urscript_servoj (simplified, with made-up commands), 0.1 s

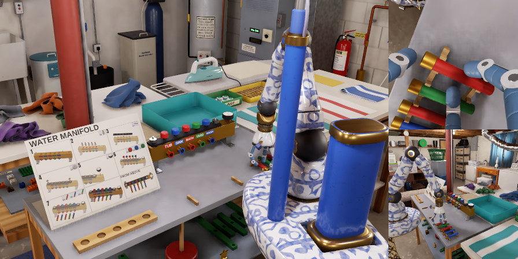R joints 2 24 2 133 -3 23 -20, 388 3 34, 0 0 -100, 92 40 0, 50, tips 0 -54 147, 20 11 146, -20 11 146. Torso joints 579. Base. Camera -983 645 856, 88 -23 -41, -24 -97 2
servoj([0.0275, 0.4275, 0.0409, 2.3253, -0.0460, 0.3941, -0.3539])
rq_move(165)
set_thumb([0.000, -0.054, 0.147])
set_index([0.020, 0.011, 0.146])
set_middle([-0.020, 0.011, 0.146])
set_torso([0.579])
set_base([0.000, 0.000, 0.0000])

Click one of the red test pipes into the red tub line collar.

servoj([0.0220, 0.4538, 0.0377, 2.3300, -0.0496, 0.3612, -0.3486])
set_middle([-0.019, 0.011, 0.146])
